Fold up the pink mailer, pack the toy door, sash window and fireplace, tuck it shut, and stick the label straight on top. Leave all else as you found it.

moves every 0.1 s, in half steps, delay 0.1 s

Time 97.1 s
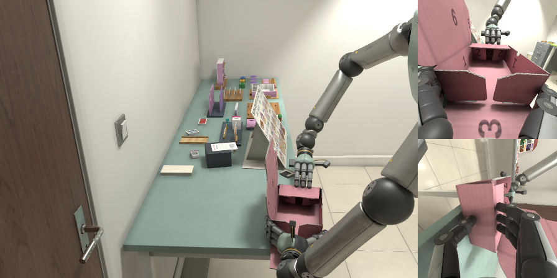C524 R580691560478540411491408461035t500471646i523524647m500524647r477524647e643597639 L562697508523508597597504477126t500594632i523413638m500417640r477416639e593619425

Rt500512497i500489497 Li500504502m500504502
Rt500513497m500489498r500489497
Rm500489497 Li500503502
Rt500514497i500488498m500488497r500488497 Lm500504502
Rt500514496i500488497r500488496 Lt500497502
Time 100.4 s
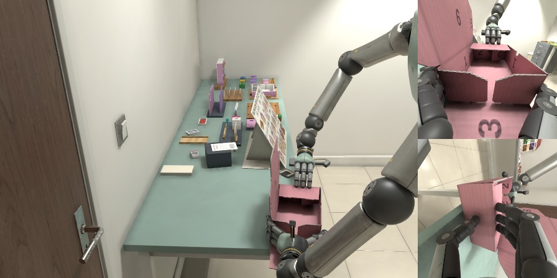C524 R580690561478548415489412453023t500480644i523521646m500521646r477521646e642594640 L562697508522508597597504477126t500593632i523417640m500420642r477418640e593619425

R495512487534502490500
R496516485537502489500t500515495r500484495 Li500503502
R496522485539500488500t500512496 Li500504502m500505502
R496526485541500489500t500510496 Lt500497502i500505503r500500501
R497532483542502487500t500508497i500487497m500488497r500487497 Li500506503m500506503
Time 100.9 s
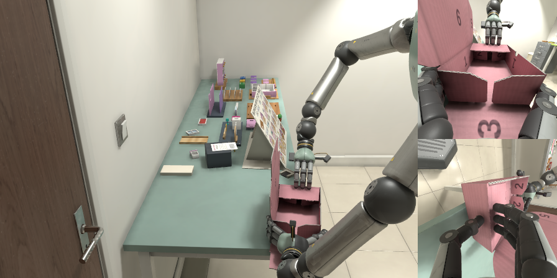C524 R579688559483572433484431429015t500485643i523517644m500517644r477517644e637585642 L562697508522508597597504478126t500592633i523416640m500420642r477417641e593619425

R497536483544502488500t500506497i500489498m500489498r500489498
R497542483546502487500t500506498i500490500m500491500r500491500e431498459 Li500507503r500501500
R496502498498500499500t500506498i500492501e502500501 L496502498500500500500r500501500
Rt500507498m500494502 Lm500507503
Rt500506497i500498501m500498501r500498501 Lt500497502m500505502
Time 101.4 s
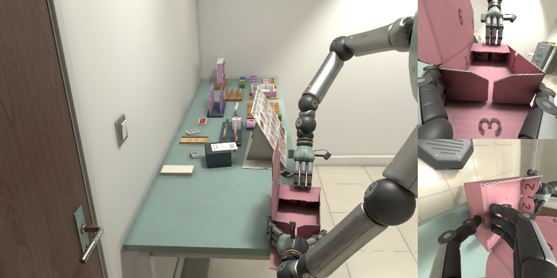C524 R578688558485577439482437425012t500483644i523512645m500512645r477512644e634582641 L561698508521508597598503478126t500592634i523421642m500422643r477419641e593620425

Rt500504498i500500501m500501501r500500501 Lm500503501
Rt500502499i500502502m500502502r500502502 Lm500502501
Rt500501499i500503501m500504501r500504502
Rt500500499i500505501m500505501r500505502
Rt500499500i500505501m500505501r500505501 Li500503502
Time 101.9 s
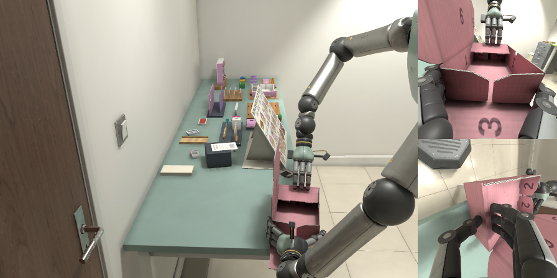C524 R578688558485578440482438424017t500482643i523516646m500517646r477517647e633582641 L561697508521508597598503478126t500591634i523421642m500422643r477419641e593619424

Ri500505501m500505501r500505501 Lm500503502
Rt500498501i500504500m500504500r500504500 Lt500497502
Rt500497501i500504500m500504500r500504500 Li500504502m500504502r500501501
Rt500496502i500503500
Rt500496502 Lt500496503
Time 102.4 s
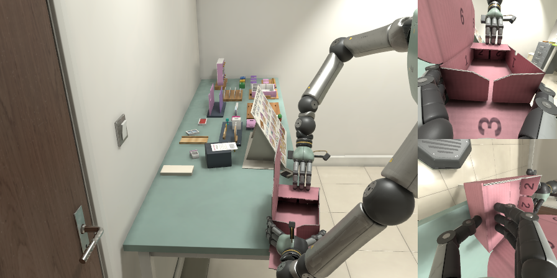C524 R578688558485578440482438424024t500480644i523522647m500522647r477522647e633582641 L561697508521508597598504478126t500591634i523421643m500422644r477419642e593619424

hold
Rt500497501 Li500504502m500504502
Lt500496503m500505502r500501501
hold
R503500499502500501500t500498500i500501500 Lt500495503i500504502r500502501
R504498497
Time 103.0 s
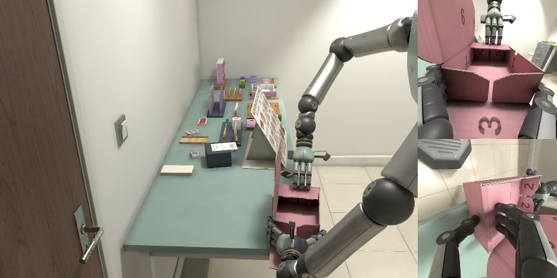C524 R578688558485578440482438424028t500476645i523522647m500522647r477523647e633582641 L561697508522508597597503478126t500591634i523422643m500423644r477420643e593619424

R504496497503500499500t500499500 Li500505502
R504496496i500499500
R503500495505500498500t500501500 Lm500505502
R501510494513500497500m500499500r500499500 Lt500494504i500504502
R501518494521500495500t500502500
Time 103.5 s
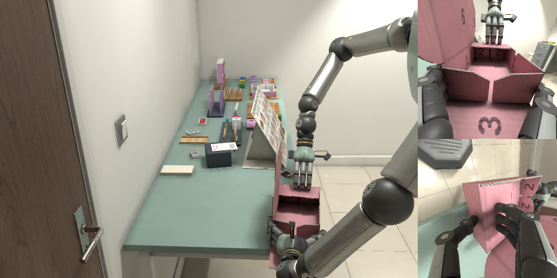C524 R579688557486582444481442421030t500474645i523522647m500522647r477523647e631582640 L561697508522508597597504478126t500591634i523422644m500423644r477421643e593619425

R500524491526500493500t500502500 Lt500493505i500505503m500505503r500502501
R500526491530500493500t500503500
R500526491536500491500t500503499r500499499
R500526491538500490500
R500520491538500490500
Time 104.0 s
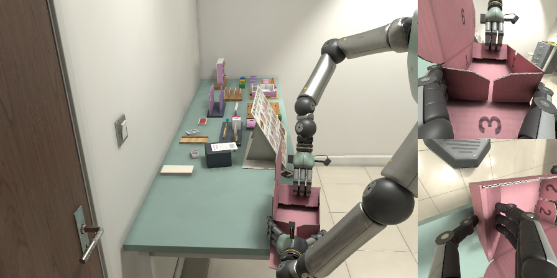C524 R578694556491594466477465409029t500475645i523522647m500522647r477522646e618582630 L561697508522508597597503478126t500591635i523422644m500422645r477422644e593619425

R500514491538498492500e428498424 Lm500506502r500502501
R500510491539498493500t500504499r500499500e427498413
R499510493538500492500t500502500i500499500r500501501e434504407 Lr500503501
R499512493538500490500t500505499i500497499m500497499r500499500
R500508496532500494500t500508498i500496499m500496499r500497499 Lr500504502
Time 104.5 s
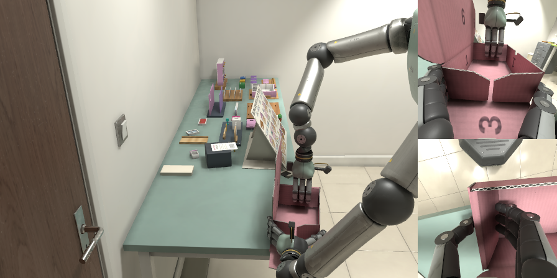C524 R578697555501600504476504403030t500474645i523522647m500522647r477522646e600582608 L561697508522508597597503478126t500592635i523422644m500423645r477424644e593619424

R501504498517500497500r500497499
Ri500498500m500498500
R502500501t500507498
Rt500506498i500500501m500500501r500500501
Rt500504499r500501500
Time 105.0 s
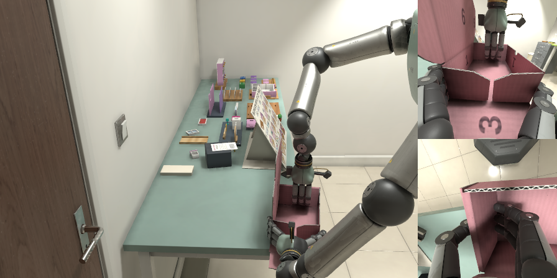C524 R578698555503599512476512404027t500476645i523520647m500520647r477520646e598583602 L561697508522508597597504478126t500592635i523422644m500424645r477424644e593619424

Rt500509497i500498499m500498499r500498499 Lt500496503i500503501m500502501r500502501
R502500501t500516494i500494497m500494497r500494498 L507498504t500499500i500501500m500501500r500501500
R504500502t500522491i500491496m500491496r500491497 L510498503t500500499i500499500m500499500r500499500
R504498502 L511498501t500500499m500499499
R503498504t500520492i500491498m500491498r500492498 Lt500501499i500499499r500499500
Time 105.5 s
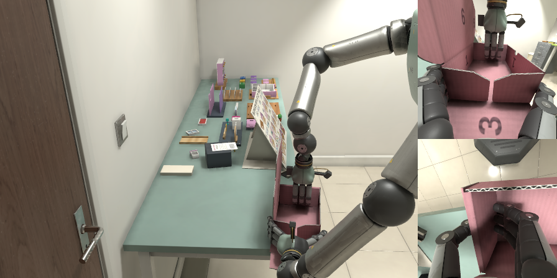C524 R579698556503599512477512404021t500479643i523518645m500518645r477518645e598583603 L562697507522508597598504478126t500593633i523419643m500421644r477422644e593619423

R503498504 Lt500502499m500500499r500499500
R504498506r500492498 L505498503t500504497i500498498m500497498r500497499
R504498506500502500500m500491497 Li500497498m500496498
R504498506 Lt500502499m500497499
R506498505t500518493i500490497m500490497r500490497 Lt500500501i500499500m500499500
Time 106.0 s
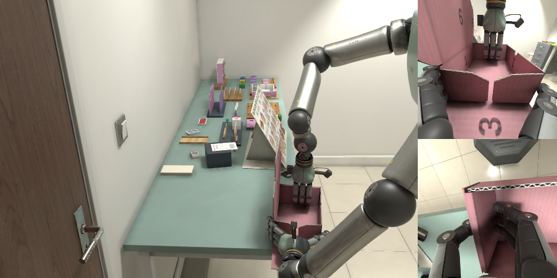C524 R579698557503599511476511404019t500481643i523518646m500518646r477518645e599583604 L562697508522508597597504478126t500596631i523417641m500418641r477419643e593619423

R504498504497500501500 Lt500498502
R504496504492500503500 Lt500497502i500501501
R503494504485500504500t500517493i500491497m500490497r500490497 Lt500497502i500502501
R503494504482500505500 Lt500497502i500503501
R501492503481500506500i500491497m500490497r500490497 Lt500497502
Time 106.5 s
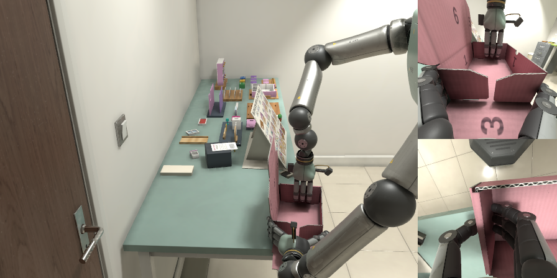C524 R580697558500600502476502403010t500486642i523514645m500514645r477515645e603582612 L562697507522508597597504478126t500595632i523415640m500418642r477419643e593619423

R502492501482500505500t500514495i500491497r500490497
R503494499485500504500 Li500504502
Rt500511496i500494498 Lt500497503
Rt500509497i500495499m500495499 Lm500501500
Rt500506498i500496499m500496499r500495498 Lt500496503
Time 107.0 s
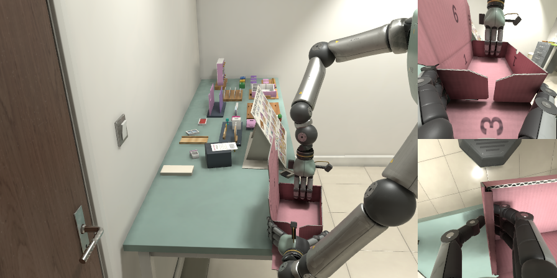C524 R580696558498600492476491403005t500488642i523511645m500511645r477511645e608582619 L562697507522508597597504478126t500595633i523416640m500418642r477419643e593619423

Rt500505499i500498499m500497499r500496498 Li500505503
R501498498t500510496i500495498m500495498r500494497
Rt500513495i500494498m500493498r500492497
R502498501t500515494i500493498m500492498r500491497 Lt500496502
Rm500492497
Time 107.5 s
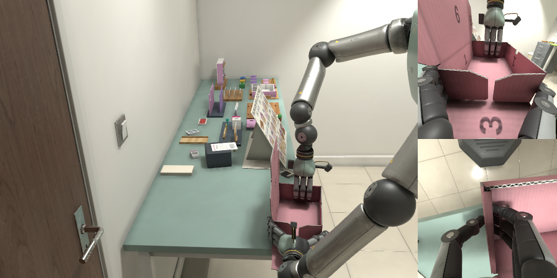C524 R580696558498600492476491403004t500488643i523510645m500510646r477510644e608582619 L562697507522508597597504478126t500593633i523417641m500419642r477419643e593619423

Rt500515493i500492497r500490496 Lt500497502
Rt500516493i500491497m500491496 Li500504502
R502500501 Lt500498502
R504500502i500492497 Lt500498502
R504500500504502500500
R504504497514502498500 Li500504502
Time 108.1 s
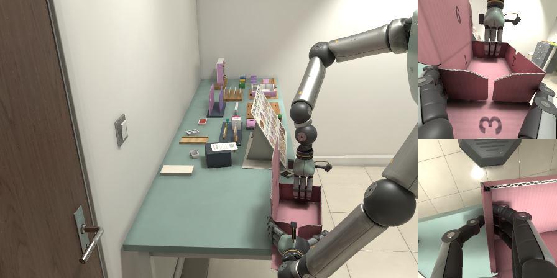C524 R580696558498600492476492403004t500488643i523510646m500510646r477510645e608582619 L562697507522508597597504478126t500593634i523418641m500419642r477419643e593619423

R500506496521500495500
R500508496526500493500e458500432 Lt500498501
R500506496525500495500
R500506496522500495500
R502508496522500495500 Li500503501
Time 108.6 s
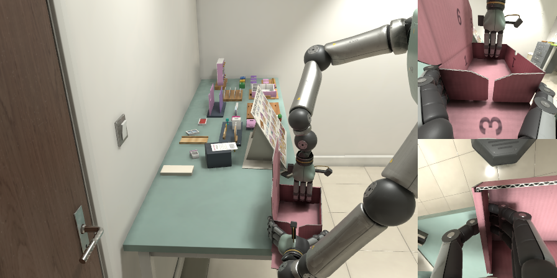C524 R580698558503599513476513404004t500487644i523509645m500509645r477509644e599583604 L562697507522508597597504478126t500593633i523418642m500419642r477419643e593619424

R503512499522500495500 Lt500499501
R503512499518500495500i500494498m500493498 Li500502501
hold
hold
Rt500519491r500493498 Li500501501
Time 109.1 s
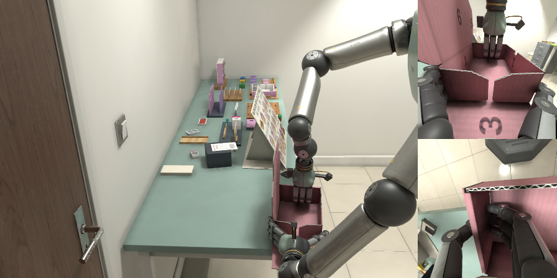C524 R580698557505597524476525406005t500486644i523508645m500508645r477508644e595584595 L562697507522508597597504478126t500593633i523418642m500419642r477419643e593619424

hold
R504512502507500499500
R504516502518500495500
R504518502521500495500t500520490i500493497m500493497r500494498
hold
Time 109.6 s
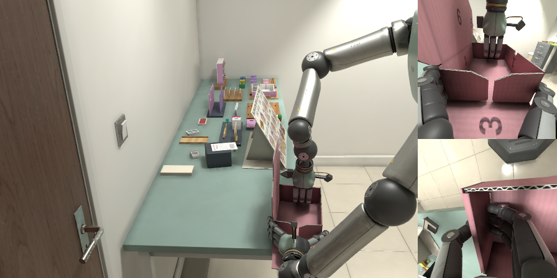C524 R579699557507594533477534409005t500485644i523508644m500508644r477508643e594586587 L562697507522508597597504478126t500593634i523417642m500419642r477419643e593619424

Lt500499500
hold
hold
hold
Lt500500501
